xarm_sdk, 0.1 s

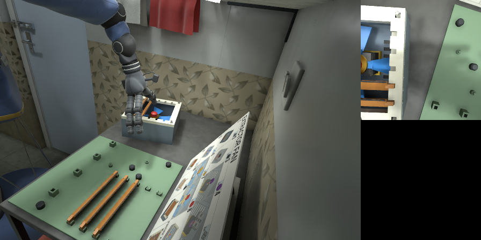R 509 -718 137, 20 -24 -95, -76 -65 1, 152, tips 0 -119 157, 15 117 161, -15 119 160. Base. Camera 142 -1279 521, 60 62 -50, 76 -65 11
arm.set_servo_cartesian([508.6, -717.9, 136.7, 179.5, -18.1, -49.3])
arm.set_gripper_position(850)
arm.move_thumb(0.0, -119.2, 156.7)
arm.move_index(15.2, 117.2, 160.7)
arm.move_middle(-15.2, 118.6, 160.0)
base.move(0.0, 0.0, 0.0)

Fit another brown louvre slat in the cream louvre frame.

arm.set_servo_cartesian([476.0, -759.3, 132.8, 178.8, -18.2, -50.6])
arm.move_thumb(0.0, -118.5, 156.4)
arm.move_index(15.2, 118.5, 159.7)
arm.move_middle(-15.2, 118.8, 159.5)
